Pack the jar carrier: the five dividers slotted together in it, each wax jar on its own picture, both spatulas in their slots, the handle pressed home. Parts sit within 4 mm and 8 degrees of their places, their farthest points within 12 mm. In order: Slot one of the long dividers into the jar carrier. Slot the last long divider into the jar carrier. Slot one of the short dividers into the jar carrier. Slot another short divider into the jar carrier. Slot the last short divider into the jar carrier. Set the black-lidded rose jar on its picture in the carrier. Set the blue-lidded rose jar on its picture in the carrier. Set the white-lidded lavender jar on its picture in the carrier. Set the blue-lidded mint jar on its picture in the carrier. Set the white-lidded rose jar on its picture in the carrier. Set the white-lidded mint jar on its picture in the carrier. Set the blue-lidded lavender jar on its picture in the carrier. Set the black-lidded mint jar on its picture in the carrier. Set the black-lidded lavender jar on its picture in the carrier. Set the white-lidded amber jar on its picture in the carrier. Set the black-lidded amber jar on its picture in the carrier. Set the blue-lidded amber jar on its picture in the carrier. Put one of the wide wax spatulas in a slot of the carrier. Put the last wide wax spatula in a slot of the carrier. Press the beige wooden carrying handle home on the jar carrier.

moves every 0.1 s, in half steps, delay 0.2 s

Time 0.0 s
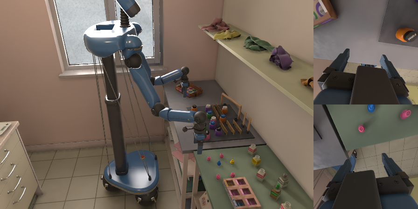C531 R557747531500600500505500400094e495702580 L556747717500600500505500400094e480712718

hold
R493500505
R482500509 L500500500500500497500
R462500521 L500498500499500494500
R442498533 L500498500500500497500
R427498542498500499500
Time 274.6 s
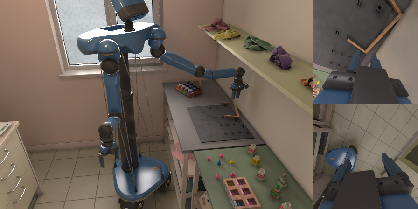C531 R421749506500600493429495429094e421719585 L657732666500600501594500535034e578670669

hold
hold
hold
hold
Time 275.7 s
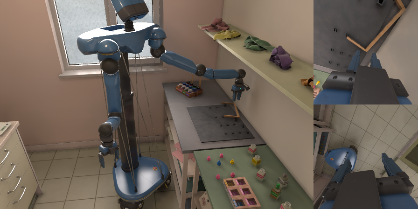C531 R421749506500600493429495429094e421719585 L658735664500600500594500533034e578669668

L491514495500536497500
L492514494500536497500
L492514494498538496500
L491512495498538496500
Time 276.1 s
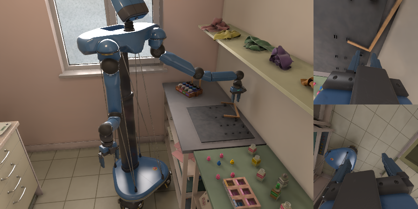C531 R421749506500600493429495429094e421719585 L656738663502600500599498510030e575675668

L490512497501536496500
L491512495501536496500
L492514494501536496500
L491514495501536496500
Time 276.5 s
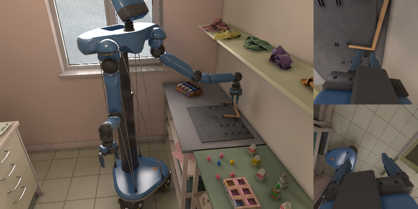C531 R421749506500600493429495429094e421719585 L654741661505600498598494482028e571680668

L491512495501536496500
L491512495501538496500
L492512494503538497500
L491514492503536497500
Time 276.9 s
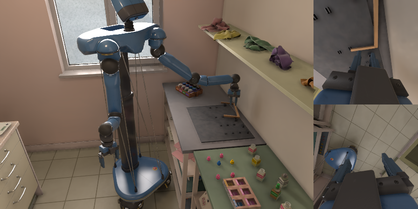C531 R421749506500600493429495429094e421719585 L652744660508600497589492455028e568685668

L492514494502536494500
L491514495502536494500
L491514495503536497500
L494514495503536497500
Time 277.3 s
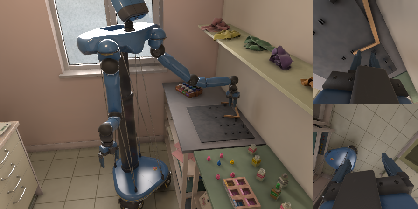C531 R421749506500600493429495429094e421719585 L650747659510599496572490432028e565689667

L494516495502538494500
L497516495502538494500
L497516495504536495500
L495516496504536495500
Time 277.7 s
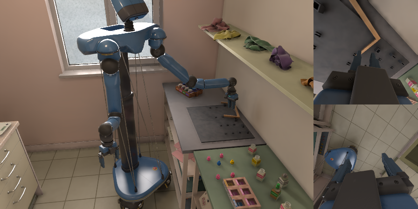C531 R421749506500600493429495429094e421719585 L649750658513599495550489414028e562692667

L497516497505536494500
L498514499505536494500
L498516496504536495500
L498516496504536495500
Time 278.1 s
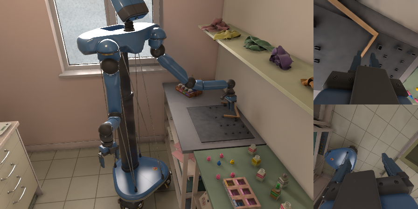C531 R421749506500600493429495429094e421719585 L648754657515599494523491403028e560694667

L500516497505536494500
L501520498504530495500
L501522498503522497500
L501520498503512497500
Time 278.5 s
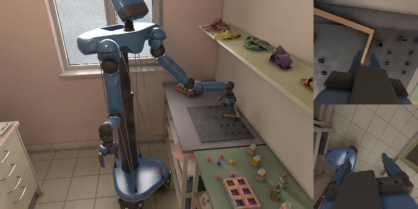C531 R421749506500600493429495429094e421719585 L648758656517598493495494400028e558695667

L503516497
L501512498
L503506500
hold
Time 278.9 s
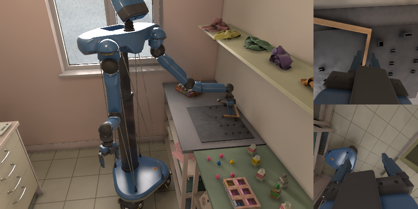C531 R421749506500600493429495429094e421719585 L648762655518598493484496401028e558695667

hold
hold
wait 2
L501512498
L503522497
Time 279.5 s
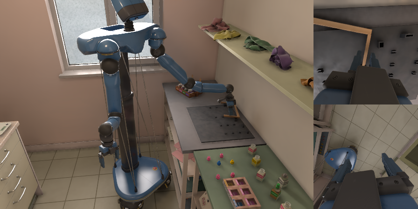C531 R421749506500600493429495429094e421719585 L649763655518598493485496401028e559694667

L504526498
L504526498
L504520498
L503514500
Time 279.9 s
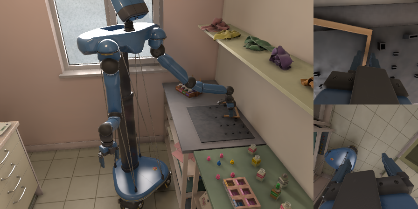C531 R421749506500600493429495429094e421719585 L649768655518598493485496401028e561693666

L500506500
hold
hold
L500500500500500500472
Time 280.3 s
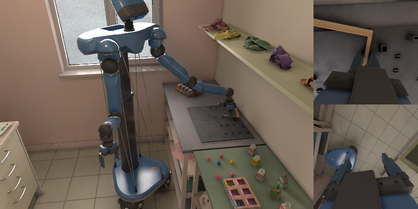C531 R421749506500600493429495429094e421719585 L650771655518598493485496401028e563691666

hold
hold
hold
hold
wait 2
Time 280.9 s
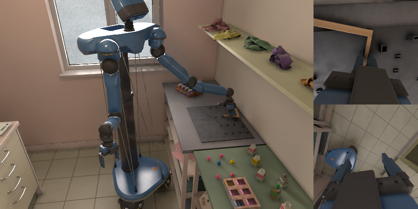C531 R421749506500600493429495429094e421719585 L650771655518598493485496401010e563691666

hold
R513502497500502497460 L500486500
R529506493499506492460 L500470500
R550508489500510487460 L502456501
R567510487501514483500 L500446500
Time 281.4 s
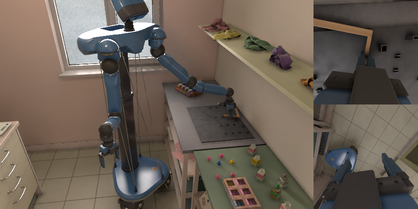C531 R422749506501600493429496430094e421719585 L650770655518598493485496401009e562691666

R585512487501518477500 L494446498
R601512490503520474460 L489452491
R605510495507520472465 L471462479498506499500
R604506499510522472500 L452466464494510495500
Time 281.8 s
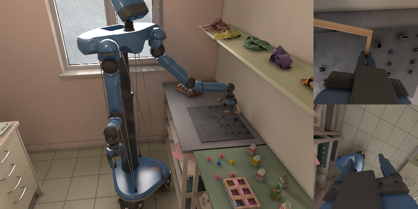C531 R437752503513599493422505438069e422718583 L650759654519598493485496401009e559694666

R599504506513522474500 L436472448490518490500
R595502510516520474500 L426474439489524488500
R592500513517520475500 L421476436489526486500
R591498518519520477500 L419480434488526483500
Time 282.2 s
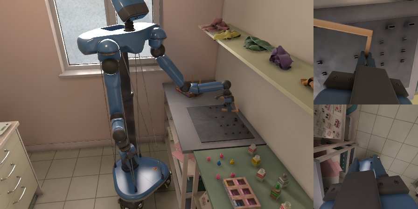C531 R459754503530595496416525452036e424718580 L640751647522597487477493403009e548703665

R589498521520520478500 L419482434487526481500
R586496524524520481500 L421482436487526481500
R581494527525518482500 L421480436490526481500
R577492529525518482500 L421480436490524481500
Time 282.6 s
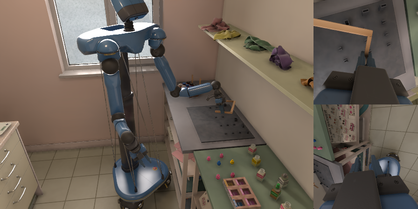C531 R479754507546589504416545470034e427717578 L623746633530592474457489410009e529713665

R574490529527518483500 L419480434489524478500
R573490531527516486500 L421478436491524477500
R569490533529516487500 L421478436491522477500
R566488536530516488500 L422480437492522478500
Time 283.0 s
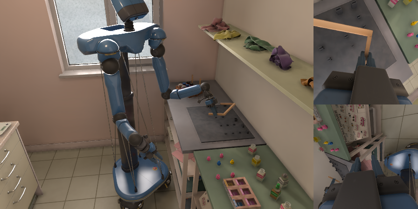C531 R497752513558580513420559492034e430717577 L605742618538584461440490421009e512718667

R563488536530514491500 L429484445492520481500
R562488535530514491500 L437488451493516484500
R559486535532514492500 L449496461494510488500
R556484535533512494500 L460500470
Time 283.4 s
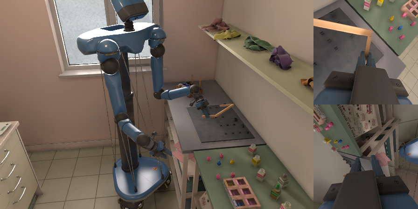C531 R512750520566572523425564515034e433716575 L588738605544575450427497432009e497719672

R554486539532512495500 L475506480
R552486537532512495500 L486510489
R549486538533510498500
R547484538534510499500
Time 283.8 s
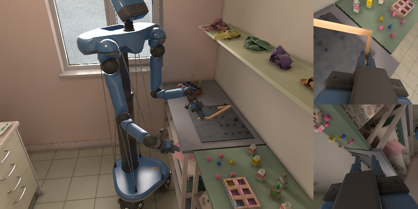C531 R525747529572562533430561538034e436715574 L579737598545571446424499435009e492719676

R547484538534510499500 L500500500
R545486537533510501500 L500500500501500498500
R542486537533508501500
R539484537534508502500
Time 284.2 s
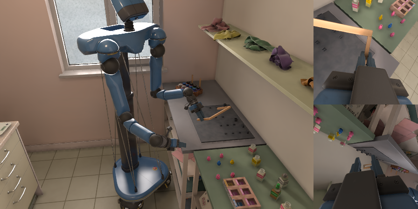C531 R536744537575551541435549558034e440714574 L578739597545571446424499435009e491719677

R538484536535508505500
R538484536533508504500
R536484535533506504500
R535486536533506507500
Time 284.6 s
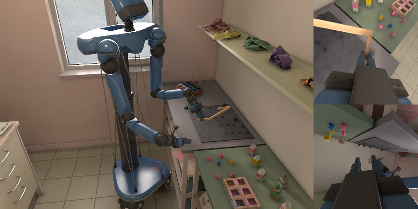C531 R545741545577542549438530573034e443713573 L578739597545571446424500436009e492719677

R533486535533506507500
R532486534533506507500
R532486534534504509500
R532486534534504509500
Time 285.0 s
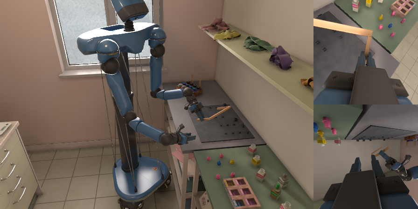C531 R553738553578532554441507580034e447712573 L578739597545571446424500436009e492719677

R529486534534504509500
R529488534532504511500
R529488531532502511500
R528488533532502511500
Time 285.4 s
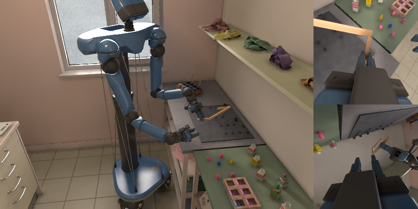C531 R560735561578522559444481581034e451711573 L578739597545571446424500436009e492719677

R526490531531502512500
R526490531531502512500
R526490529533502514500
R524490530531502515500
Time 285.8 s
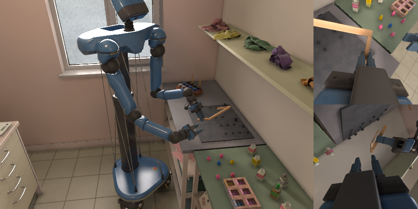C531 R566733568577515562448457574034e455710574 L578739597545571446424500436009e492719677

R524490530531502515500
R524492530531502515500
R526494529531500515500
R523494529530500514500
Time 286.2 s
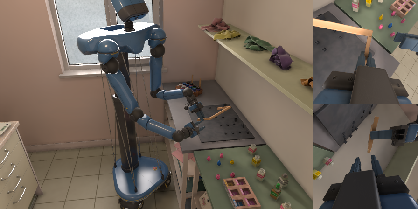C531 R572731574577508564455435561034e459708575 L578739597545571446424500436009e492719677

R519494524526500513500
R515496520521500512500
R510498513514500509500
R506498508507500504500
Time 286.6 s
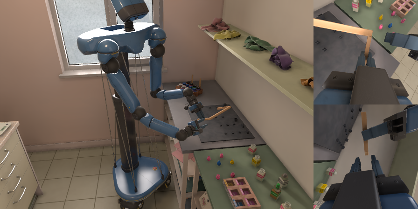C531 R577729580576502565464418545034e463706576 L578739597545571446424500436009e492719677

hold
hold
hold
R510500510
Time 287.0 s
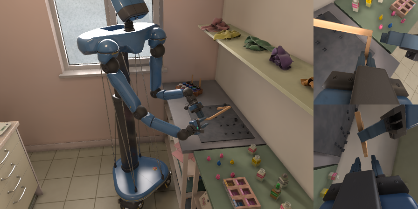C531 R579729582576500565467414539034e465705576 L578739597545571446424500436009e492719677

R522500520
R531500528
R535502533
R531502528
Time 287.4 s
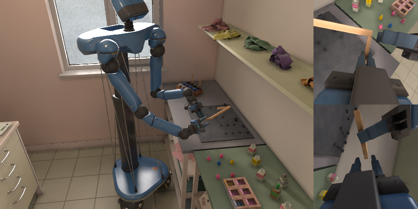C531 R582729585576500565467414539034e467704576 L578739597545571446424500435009e492719677

R522500520
R510500510
hold
hold
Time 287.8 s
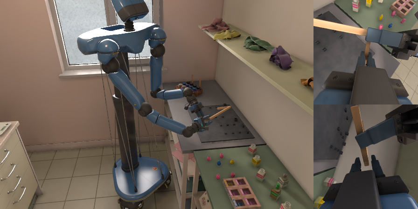C531 R588730591576500565467414539034e473700577 L579739597545571446424500436009e492719677

R498500499502500501466
hold
hold
hold
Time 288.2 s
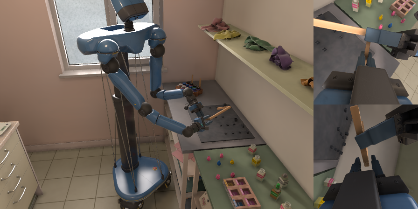C531 R588730591576500565467414538034e473700577 L578739597545571446424500436009e492719677

hold
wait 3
L499498502498500499514
hold
hold
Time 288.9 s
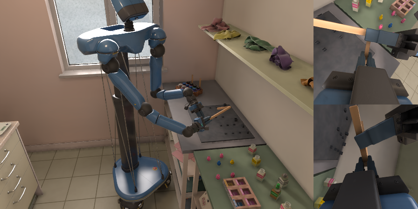C531 R588730591576500565467414538013e473700577 L578739597545571446424500436009e492719677

hold
hold
hold
hold
hold
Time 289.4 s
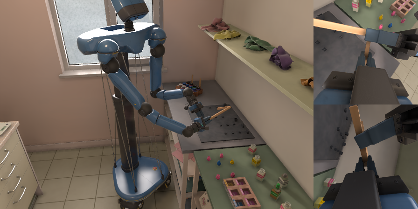C531 R588730591576500565467414538013e473700577 L578739597545571446424500435013e491719677

hold
hold
L499496502
L496492505
L490486510499498502500
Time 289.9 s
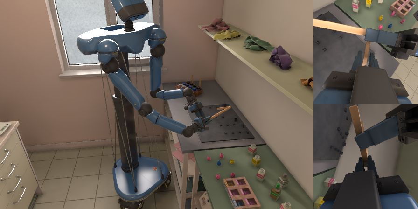C531 R588730591576500565468414538013e473700577 L578738598546571446424500436023e491719677

L485480516497496503500
L486476520494490508500
L493476518489482514500
L503482515485476519500
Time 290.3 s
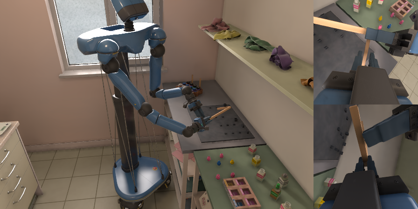C531 R588730591576500565468414538013e473700577 L576735600546571446425497434023e490719678

L516488513484474520500
L525492510484474520500
L529492508484474520500
L528492510484474520500
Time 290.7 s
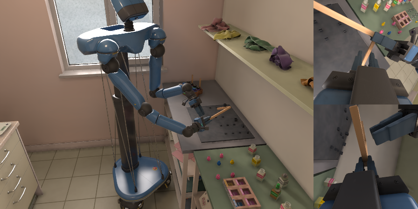C531 R588730591576500565468414538013e473700577 L578731603546571446440480423023e489719678

L525492510484474520500
L524492509482474519500
L526492509482474519500
L526492509484474520500
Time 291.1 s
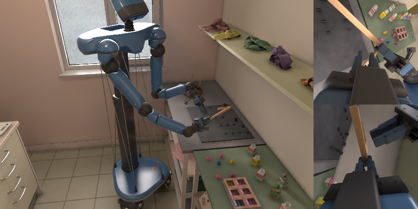C531 R588730591576500565468414538013e473700577 L584730605545571446461461417023e493719675

L525492510484474520500
L526492509484474520500
L526492509484474520500
L525492510484474520500
